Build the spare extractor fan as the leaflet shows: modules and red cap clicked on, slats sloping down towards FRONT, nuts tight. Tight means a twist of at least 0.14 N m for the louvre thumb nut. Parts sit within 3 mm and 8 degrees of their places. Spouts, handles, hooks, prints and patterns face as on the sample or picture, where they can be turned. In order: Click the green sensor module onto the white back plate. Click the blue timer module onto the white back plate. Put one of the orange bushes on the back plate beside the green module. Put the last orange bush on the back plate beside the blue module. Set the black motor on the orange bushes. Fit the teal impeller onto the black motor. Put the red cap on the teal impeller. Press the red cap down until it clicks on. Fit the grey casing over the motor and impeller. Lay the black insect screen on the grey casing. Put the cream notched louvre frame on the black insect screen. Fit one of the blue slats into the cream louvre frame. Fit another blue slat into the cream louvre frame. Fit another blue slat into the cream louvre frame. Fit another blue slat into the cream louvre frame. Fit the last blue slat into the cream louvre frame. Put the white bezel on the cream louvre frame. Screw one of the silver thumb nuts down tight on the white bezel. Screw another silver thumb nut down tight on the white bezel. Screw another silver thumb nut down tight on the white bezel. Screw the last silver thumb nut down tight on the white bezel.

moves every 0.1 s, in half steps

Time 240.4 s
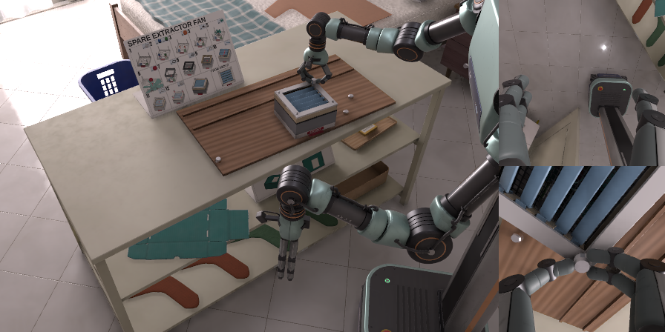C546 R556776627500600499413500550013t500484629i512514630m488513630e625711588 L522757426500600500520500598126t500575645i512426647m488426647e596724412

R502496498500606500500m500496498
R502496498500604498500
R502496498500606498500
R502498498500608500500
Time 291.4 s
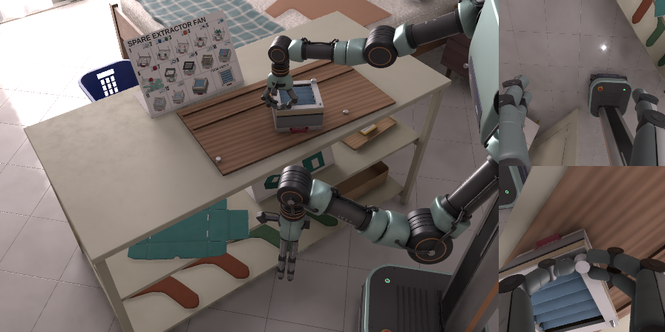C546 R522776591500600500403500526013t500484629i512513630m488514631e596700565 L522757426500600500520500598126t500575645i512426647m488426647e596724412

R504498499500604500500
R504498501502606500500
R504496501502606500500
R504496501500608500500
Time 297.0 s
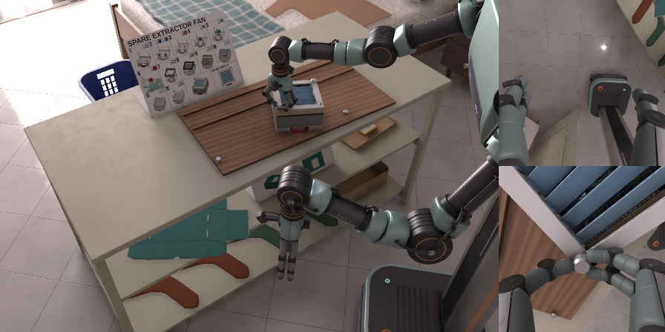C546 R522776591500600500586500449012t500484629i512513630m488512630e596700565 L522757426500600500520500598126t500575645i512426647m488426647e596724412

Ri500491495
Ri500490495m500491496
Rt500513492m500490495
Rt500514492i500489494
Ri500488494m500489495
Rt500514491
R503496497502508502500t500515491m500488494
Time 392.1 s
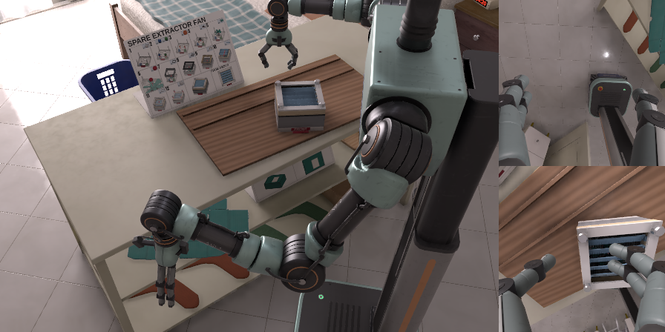C546 R522753624500600500600500500066t500458642i512541643m488541643e596688596 L452757409500600500520500598126t500575645i512426647m488426647e526724394

hold
hold
R502496500
hold
R504498499
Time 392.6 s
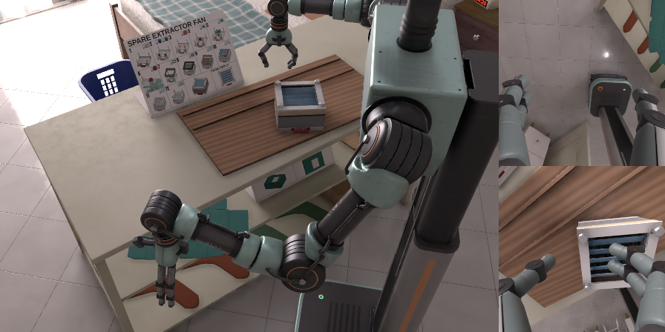C546 R522753624500600500600500500066t500458642i512541643m488541643e596688596 L452757409500600500520500598126t500575645i512426647m488426647e526724394

hold
hold
hold
hold
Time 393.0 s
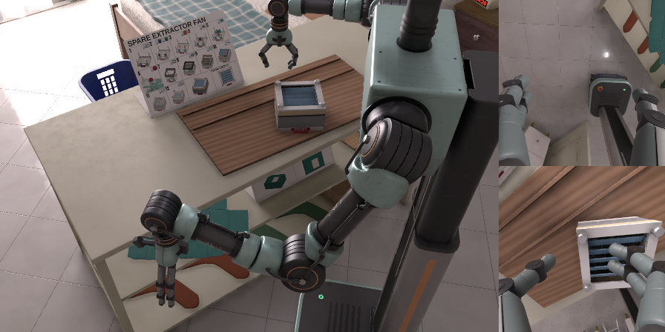C546 R522753624500600500600500500066t500458642i512541643m488541643e596688596 L452757409500600500520500598126t500575645i512426647m488426647e526724394

hold
hold
hold
hold
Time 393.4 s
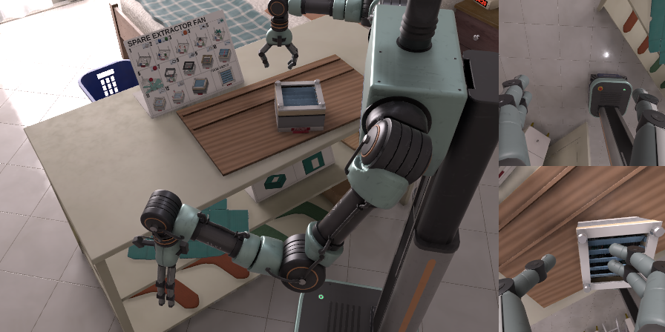C546 R522753624500600500600500500066t500458642i512541643m488541643e596688596 L452757409500600500520500598126t500575645i512426647m488426647e526724394

done
